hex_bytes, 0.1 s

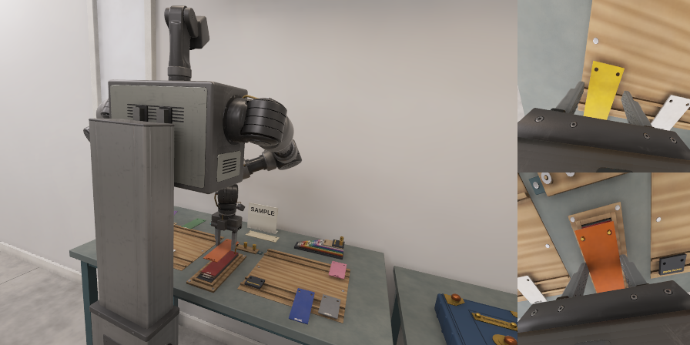R -95 502 982, 0 100 0, 93 0 -37, 57. L -496 540 1109, 0 100 0, 93 0 -37, 68. Base. Camera 1437, 1 21 98, 100 -7 0

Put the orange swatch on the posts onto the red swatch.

7F87FE86480080080092C7FF80785F800800800619800800800
